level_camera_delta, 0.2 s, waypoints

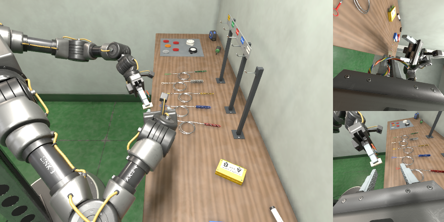R -19 569 627, -7 44 89, 99 -7 12, 64. L -71 590 691, 45 39 -80, 4 -91 -42, 9. Camera 1534, 1 67 74, 100 -2 0

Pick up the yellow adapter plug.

R530506492499521503516 L500495509500497502491
